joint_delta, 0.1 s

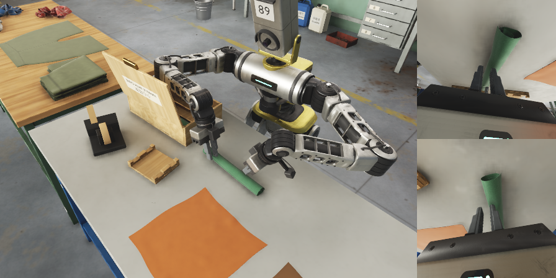R joints 97 21 -87 96 99 -79 -8, 429 20 41, 3 26 -96, -99 11 0, 16. L joints 83 58 -71 109 -69 83 -45, 405 161 50, -6 -49 -87, 99 -12 0, 16. Torso joints 228. Base. Camera 1009 524 780, -56 -51 -66, -67 74 0

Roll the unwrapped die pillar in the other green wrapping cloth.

R499500498501498501501500 L488506500504501487492500
